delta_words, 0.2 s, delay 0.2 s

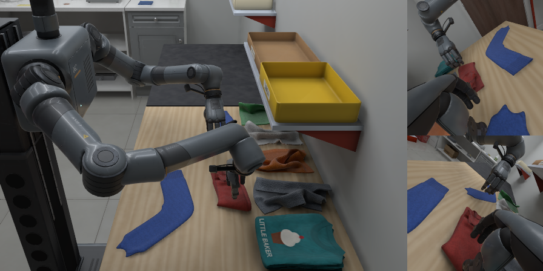R 93 712 883, 0 100 3, -5 -3 100, 42, tips 17 18 124, 26 76 125, 6 76 125, -15 76 121. L 31 697 1167, -1 100 0, -22 0 98, 36, tips 17 -21 123, 26 -73 125, 6 -73 124, -15 -74 121. Base. Camera 782, 0 51 86, 100 0 0

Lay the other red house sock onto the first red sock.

R right 1 down 19 near 13 tipaway 1 cw 5 close 4t500502500i500497500m500498500r500498500 L right 0 close 1t500500500i500500500m500500500r500500500 B500500500
